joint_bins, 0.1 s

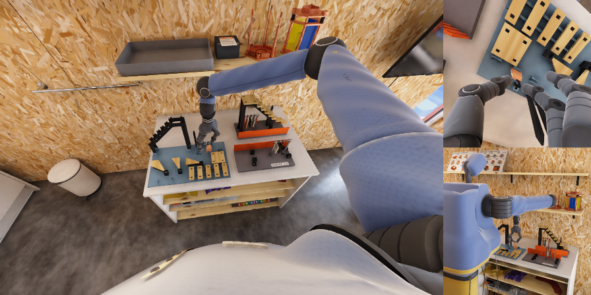R joints 90 23 -110 97 -68 -2 48, 745 -30 118, 0 3 -100, -44 90 3, 43, tips 0 -22 177, 15 66 178, -15 20 178. Torso joints 793. Head -9 52. Camera 133 -15 842, 61 -9 -79, -15 -99 0

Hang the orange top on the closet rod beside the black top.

128 128 128 128 128 128 128 67 128 130 129 128 128 128 128 126 129 128 128 128
